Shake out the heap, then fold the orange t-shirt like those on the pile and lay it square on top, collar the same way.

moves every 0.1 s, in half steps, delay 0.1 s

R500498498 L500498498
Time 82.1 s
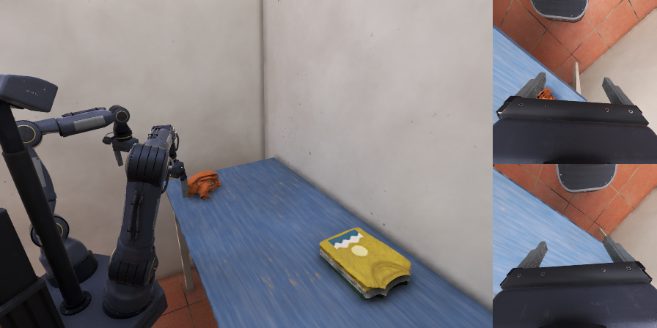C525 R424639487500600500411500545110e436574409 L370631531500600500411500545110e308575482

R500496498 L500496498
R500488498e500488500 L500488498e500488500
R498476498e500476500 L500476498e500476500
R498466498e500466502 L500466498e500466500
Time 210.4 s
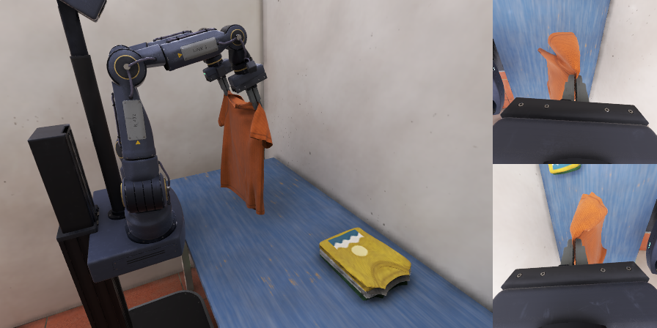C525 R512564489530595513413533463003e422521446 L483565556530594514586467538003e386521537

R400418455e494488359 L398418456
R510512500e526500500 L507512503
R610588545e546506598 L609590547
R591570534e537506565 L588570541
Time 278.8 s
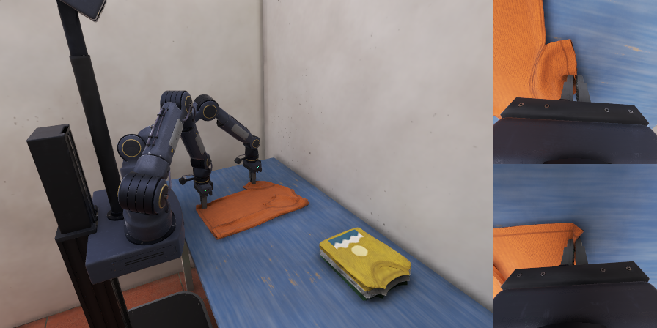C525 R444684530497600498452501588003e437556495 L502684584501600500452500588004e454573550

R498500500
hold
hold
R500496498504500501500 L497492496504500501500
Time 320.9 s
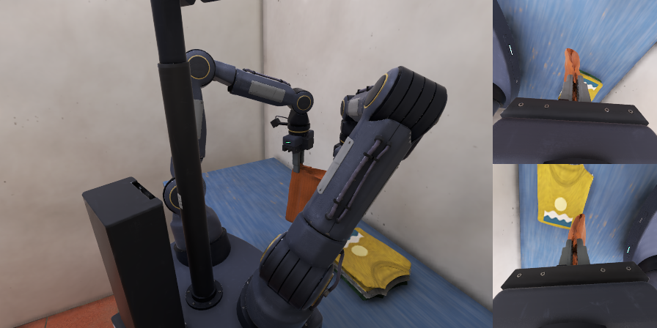C525 R570609433498600502431500428008e559530357 L539609462502600498569500572008e465524449

hold
hold
hold
hold
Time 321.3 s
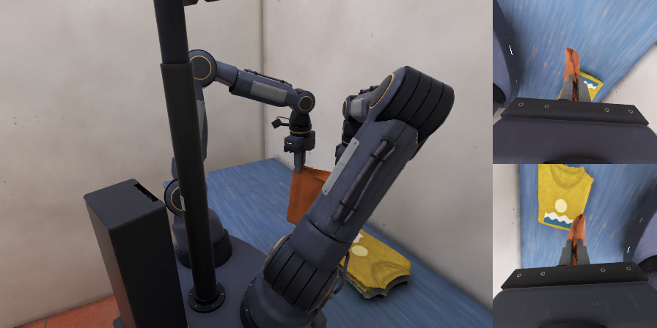C525 R570609433498600502431500427008e559530357 L539609462502600498569500573008e466524449

hold
hold
hold
hold
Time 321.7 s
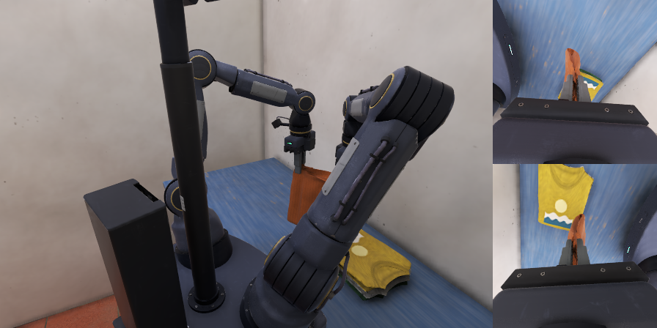C525 R570609433498600502431500427007e559530357 L540609461502600498569500573008e466524449

hold
R503498504500496500500 L498498498500494500500
R507498507500490500500 L499498496500490500500
R514500512502484500500 L501498496500484498500
R519500517502482500500 L501498496500480498500
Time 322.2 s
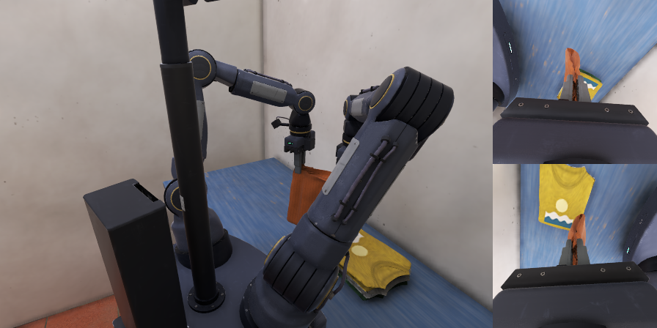C525 R571609434498600502435500424007e560531358 L540609461502600498565500576008e466524449

R521500519502480500500 L499498496500478498500
R519498519500480500500 L501500494500478498500
R517498520500480500500 L501500494500478498500
R518498521502478500500 L501498494500476498500
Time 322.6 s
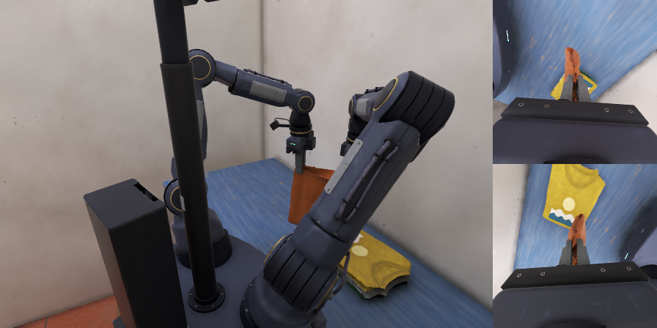C525 R576609439497600502446500416007e564533363 L540609460504600498552499585008e465524448

R518500521502478500500 L503498493500476498500
R518500521502480498500 L505498493500478498500
R518500521502480498500 L505500493500478498500
R516500522500480500500 L505500491500478498500
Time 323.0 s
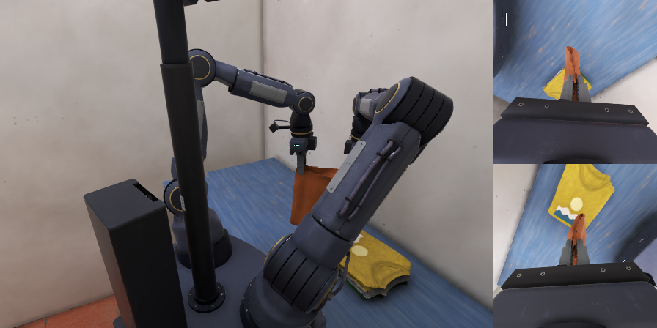C525 R580609444498600503459501409007e567536367 L541609459506600499537499593008e466524447

R516500522500480500500 L505500491500478498500
R516500522502480500500 L507500493500478498500
R514500522502478500500 L507500493500478498500
R512500522500478500500 L507500493500478498500
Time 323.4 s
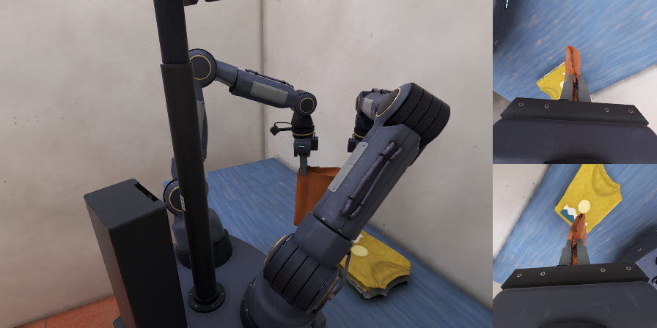C525 R584609449497600503473502404007e569540372 L543609458507600499522499598008e466523446

R512500522500480500500 L507500491502476498500
R512502522500480500500 L509502491502478498500
R512502522500480500500 L509502491500478498500
R512502522500480500500 L511502492500478498500
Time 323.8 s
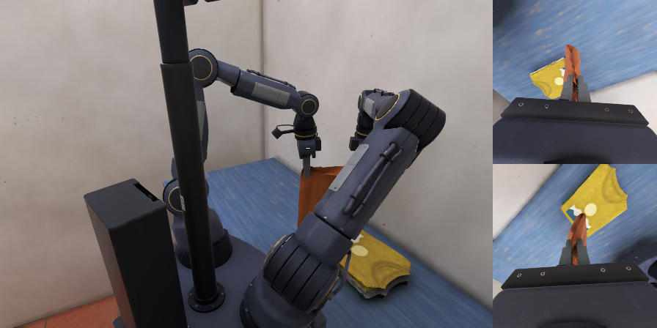C525 R587610454496600502489501401007e571544377 L545610456509600501506498600008e468523444

R510502523502478498500 L511502492499476496500
R510502523502478498500 L511502492499478496500
R508502523500480500500 L511502490500478498500
R508504523500480500500 L513504492500478498500
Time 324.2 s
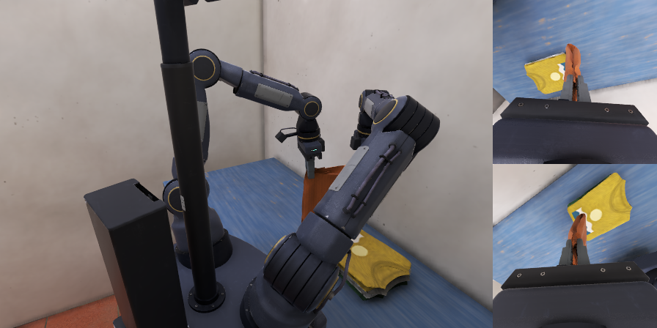C525 R589611459497600502504502400007e573548383 L548611455510599502490499599008e470523443

R508504523500480500500 L513504492500478498500
R508504523500480500500 L513504492500478498500
R505506521500480498500 L513504492502478498500
R505506521500478498500 L515506492502476498500
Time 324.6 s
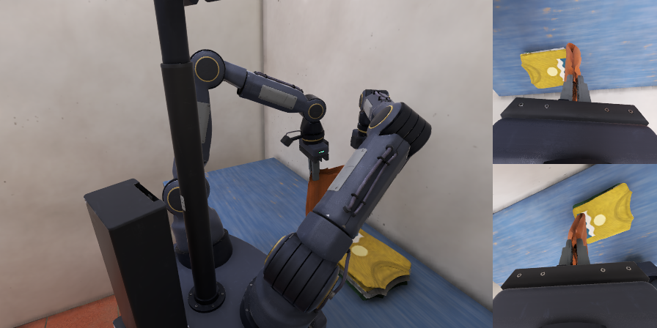C525 R591612464496600500518501402007e573552389 L551612453511599504474499596008e473524441

R505506521500478500500 L515506492499476496500
R505506521500480500500 L517506493499478496500
R503506518500484500500 L514506496500482498500
R500502512500488500500 L507504495500488498500
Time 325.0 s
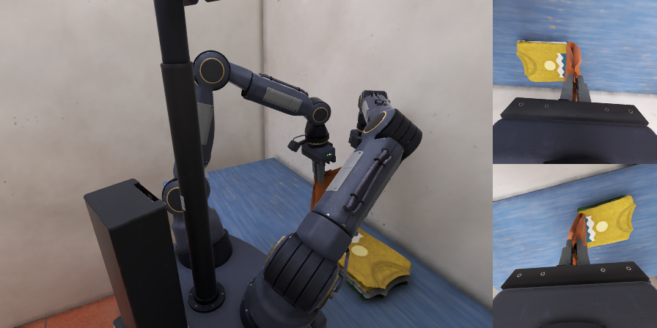C525 R593614469496600500532501405007e573557394 L555613452512599506459500591008e477524439

R499500506 L503500495
L500498498500496500500
hold
hold
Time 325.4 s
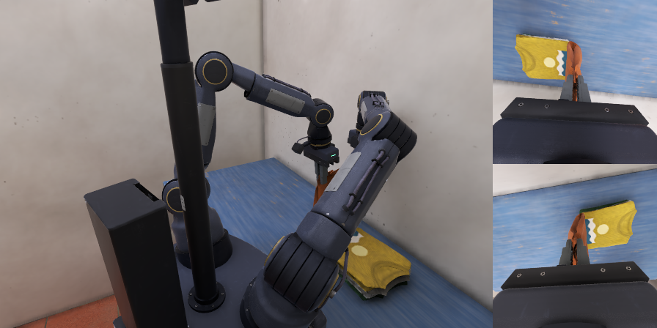C525 R593614471496600499535501406007e573557396 L556614452513599506454500589008e477524438

hold
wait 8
R499500496 L497500496
R501506492500498500500 L501508494
R504514487 L504516487502500502500
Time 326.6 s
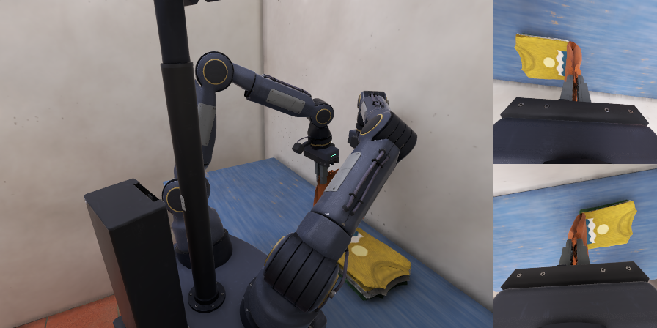C525 R593614470496600499535501406007e573557395 L556614451513599506454500589008e478524438

R507524483502498502500 L507524481504500501500
R510532476504500501500 L510530476
R512532472504500501500 L510534474502498502500
R511532470504498501500 L512534472504498501500
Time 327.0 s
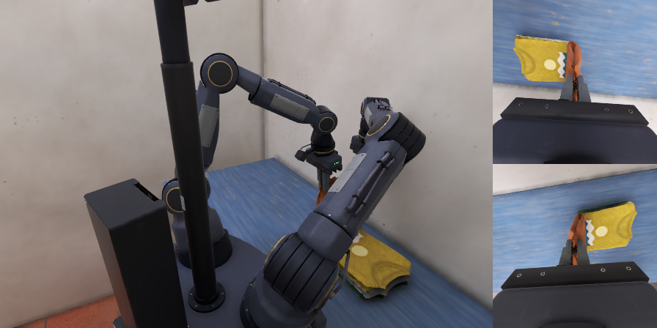C525 R595620466496600501536503407007e577556389 L558620448512599508455498589008e483526435

R512532472503498504500 L511532470504500501500
R512532472503500504500 L511532470502500502500
R511532470 L511532470502498502500
R513530470502498502500 L513532470502498502500e534514472
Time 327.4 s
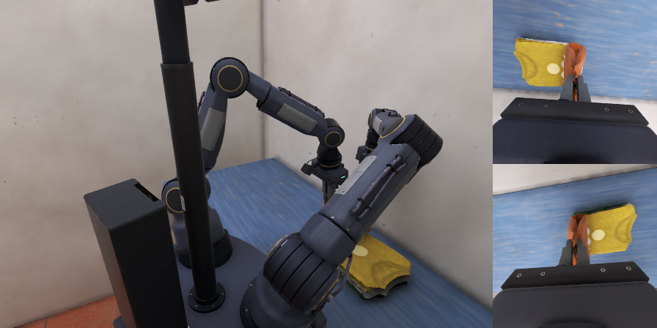C525 R598628460494600503536505407007e580556383 L561628441510599510455495589008e490528431

R513530470504498501500 L513530470502500502500
R513530470 L513530470502500502500
R513528470502500502500 L511528470502498502500
R513528468503500504500 L513528470502498502500
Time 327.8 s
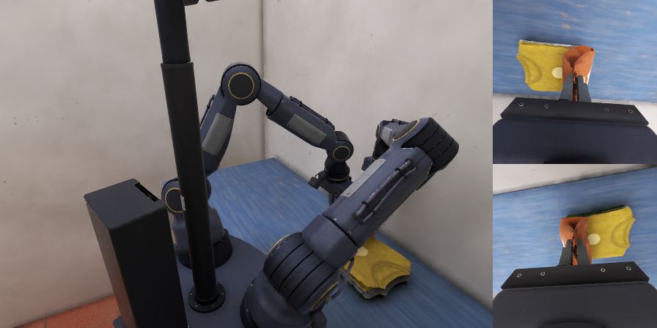C525 R601635454493600505536507407007e584557377 L564635435508599512455493589008e496531425

R513528468 L515528467502500502500
R515526467502498502500 L513526468502500502500
R512520474502498502500 L510522474502500502500
R507514481 L507514481
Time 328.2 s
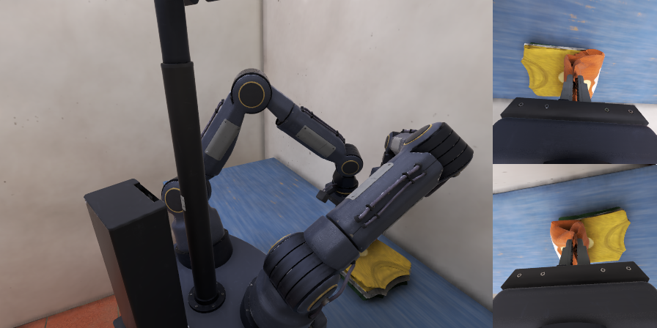C525 R605641447490599507536510407007e586558372 L568641428507599514455491589008e502535421

L502508489502498500500
hold
R496498501 L496498501
L496498501500500500500
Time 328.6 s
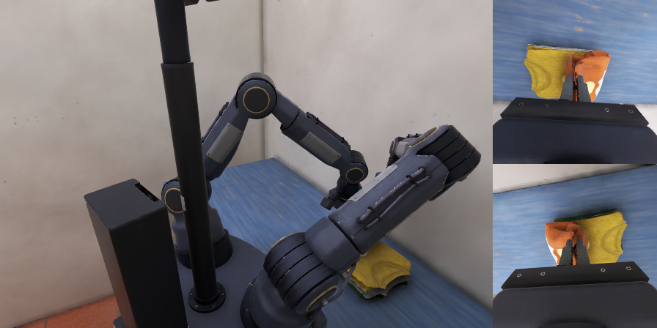C525 R606642445490599507536510407007e587558371 L569642426506599515454490588008e503536419

hold
hold
L496498501
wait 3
R501502494502500500500 L501502494
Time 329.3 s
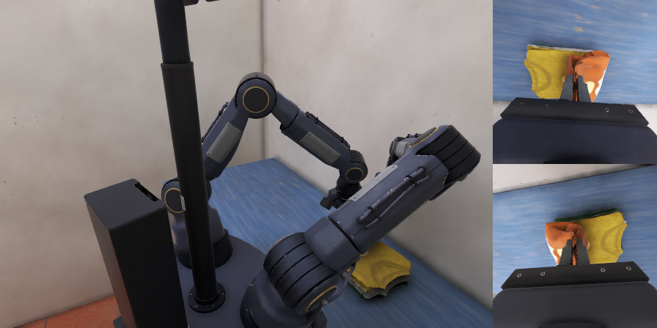C525 R606642445490599507536510407007e587558371 L569642426506599515455490589008e503536419

R506508485504500501500 L504508487502498502500
R510516476505498503500 L509516478505500503500
R514522471505498505500 L512522472505500505500
R513524470505500505500 L513526470505500505500
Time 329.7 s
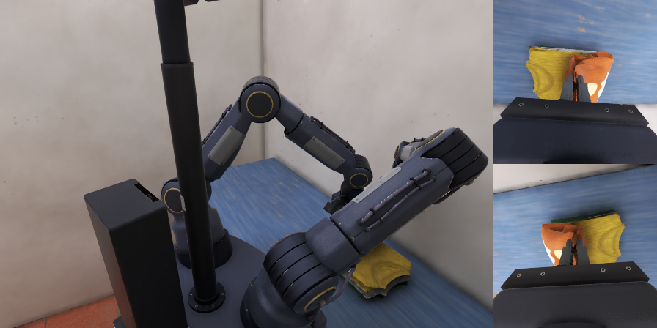C525 R608646441488599510536514408007e589559367 L571646422504598517455487588008e507539415

R513526470505500503500 L513526470505498503500
R512526472505500503500 L512526472505498503500
R510526472505500503500 L510528472505500503500
R512528472505500505500 L512528472505500503500
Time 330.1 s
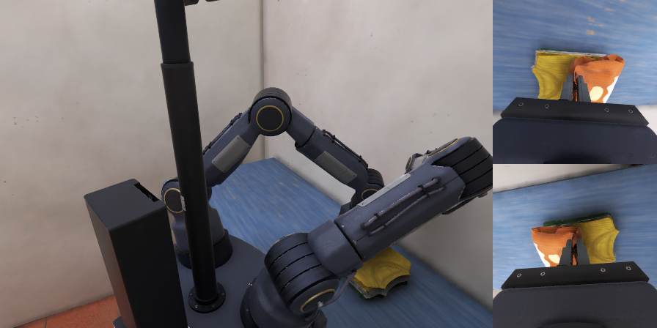C525 R611652434486598514535518408007e591561361 L574652416501598520455482588008e512546409

R512528472503498508500 L512528474505500503500
R514530471503498506500 L510530474505500505500
R510532474505500507500 L510530476507498505500
R508534474506500511500 L510532474507498503500
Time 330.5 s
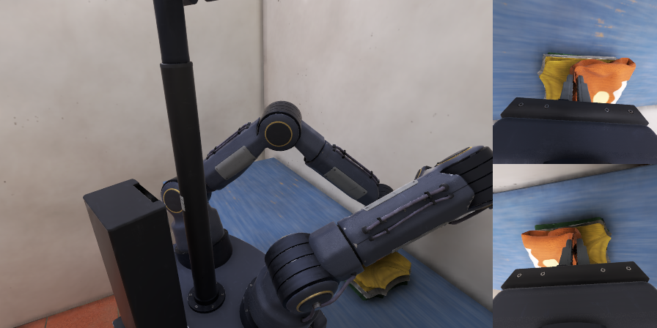C525 R614658429485597518535522409007e593564356 L577658410497597524456477587008e517553404

R508532476506498511500 L508530476507500503500
R509528480504498510500 L507526483507500503500
R508522489503500508500 L504520489
R505514493 L503510495502500500500
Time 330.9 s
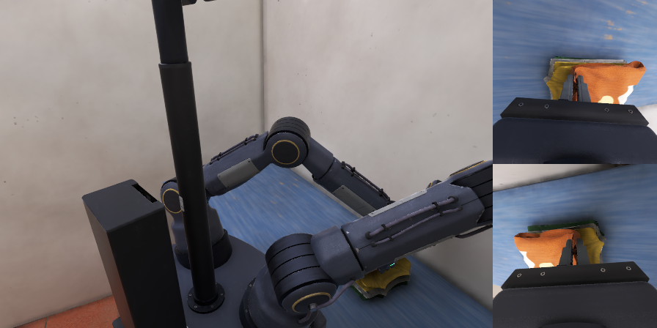C525 R616664425483596522535527410007e596567352 L579664406495596528456473586008e520560399

hold
hold
hold
hold
R498502500502498510500 L498500500505500503500
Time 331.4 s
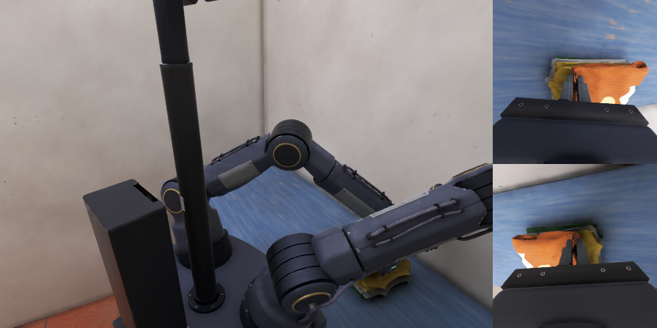C525 R616664424483596523535527410007e596568351 L579665406496596528456473586008e521560399

R500502500506498513500 L498500498509500505500
R500504498513500516500 L498502498515500508500
R500504498517500520500 L500502498520500509500
R499504496520500521500 L500504498520498511500
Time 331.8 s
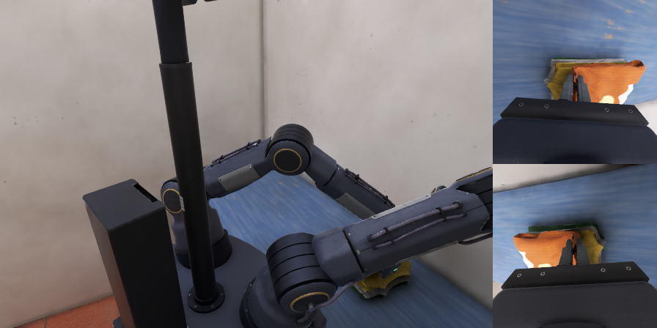C525 R616665424480594529535535413007e597571346 L579665405492593536458464583008e522566394

R502504498520500521500 L498504498520500511500
R504504497519500519500 L498502500520500509500
R502504498520500521500e514556463 L500502498520500509500
R500504500516500522500 L498502498515500508500
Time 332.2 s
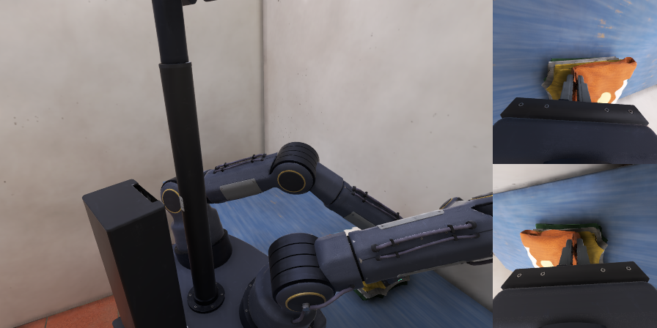C525 R616665424474587542533549419007e599577338 L579666405485586549461450577008e524574389

R500502500511500520500e513554478 L498502500513500506500
R500502498
L498500500
hold
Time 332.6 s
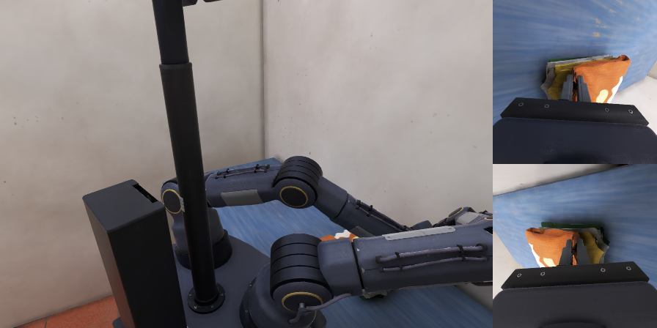C525 R617666423471583548531556423007e599581335 L580666405482582555463443573008e524578388

hold
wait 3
L500502502
hold
hold
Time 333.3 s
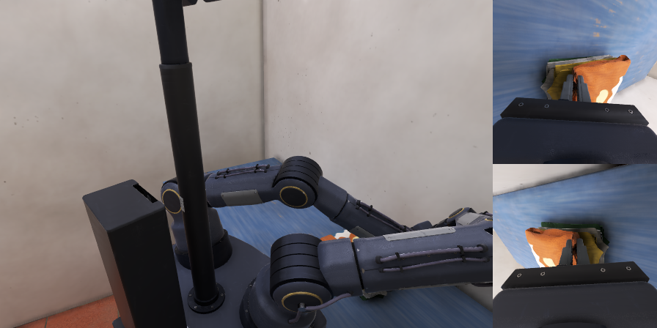C525 R617666423471583548530556423007e599581335 L580666405482582555463443573008e525578388

hold
R500502500500498514511 L498500500500500500511
hold
hold
R500502500498500512500
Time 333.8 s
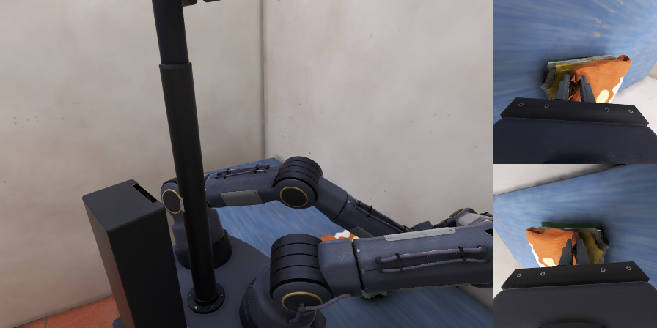C525 R617666423471582549531556423007e599581334 L580666405482582555463443573019e524578388

hold
hold
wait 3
R503502495 L501498496
R506502489498498512500 L504498489
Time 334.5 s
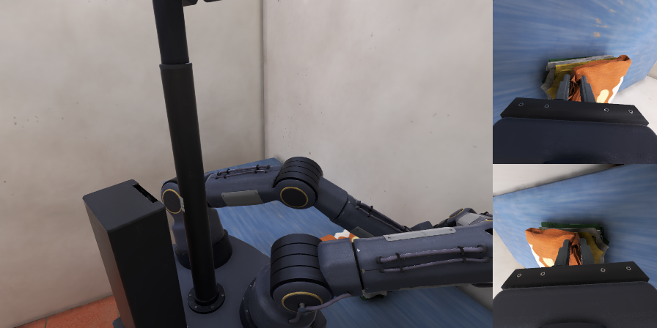C525 R617666423471583549530556423018e599581334 L580666405482582555463443573019e525579388

R511500480 L509500480
R516498473498500512500 L512500474498500500500
R521498468e503526481 L512498472
R523496468498502511500e504534477 L512498474498500498500
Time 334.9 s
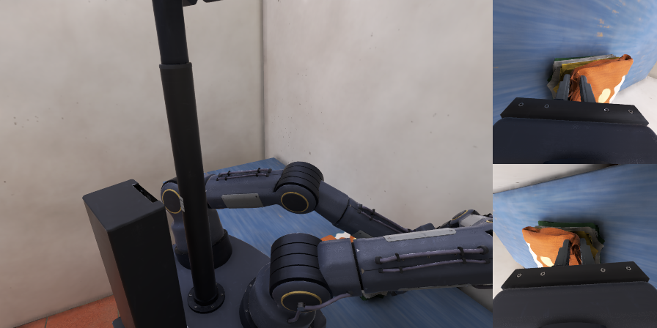C525 R618666419471583547532555422018e599582332 L582666400482582554463443573019e526583387

R525494466496504511500 L516498471495500497500
R527492465495504509500 L515498469495500497500
R527490465493504509500 L514496471493500497500
R527486467491504508500 L512494474491500495500
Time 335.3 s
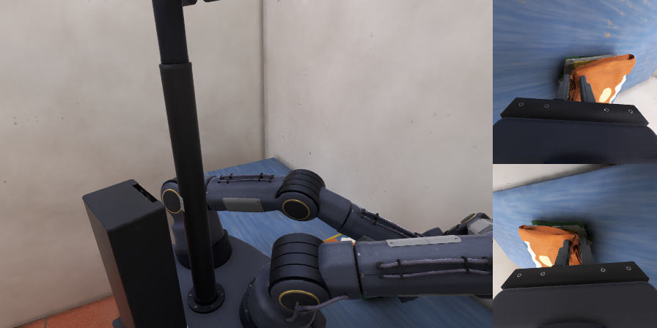C525 R620666413472585544533552421018e598582328 L585666394483584552462446575019e526587386

R525480476491504506500 L509488480489500494500
R520474487488504504500 L506482489487500492500
R517464495486504502500 L501476494485500492500
R516456499486502500500 L499470496485500492500
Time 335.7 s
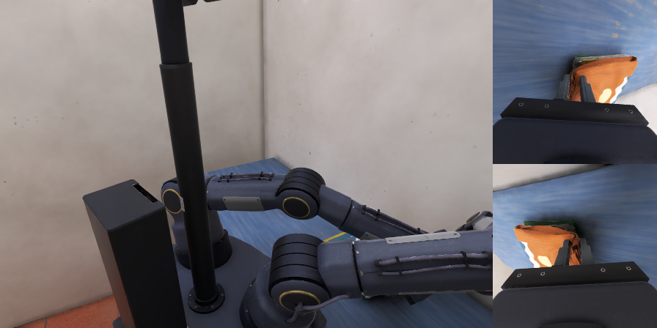C525 R622665408473589537532545416018e597577329 L587663390487589545460454579019e525581388

R516454501488498498500 L498472498489500494500
R515460504489496498500 L498478500493500497500
R513468506491494497500 L498488500496500499500
hold
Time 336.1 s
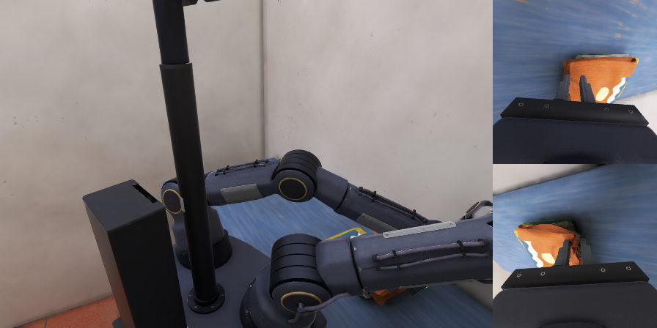C525 R623660407476591533529539413018e596573331 L587658389491592538458462582019e524574390

R511482506
hold
hold
hold
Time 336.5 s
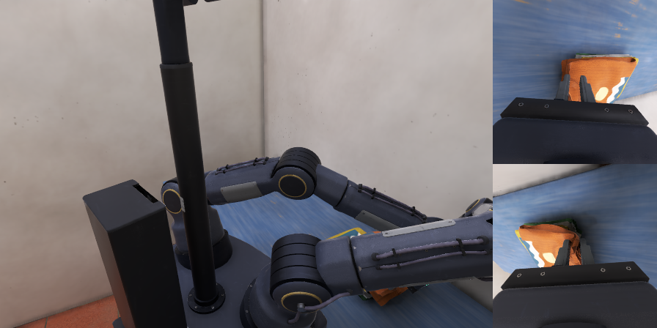C525 R623660407476591533529539413018e596573331 L587658389491592537458462583019e524574390

hold
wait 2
R509484507496492499540 L496494501500500498540
R509486507495492497540 L492490501497500496540
R505488505497492494540 L490484502497500492540
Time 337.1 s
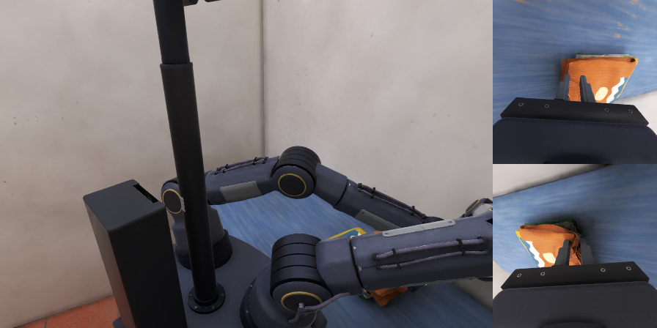C525 R623660407477591533529539413018e596572330 L587657390492593537458463583019e523571390

R503490504497492492540 L486480500496500490540
R496496503497492492540 L484478501496500490540
R492500501499494494530 L482478501496500490532
R488502500501496494500 L484476501498500490500
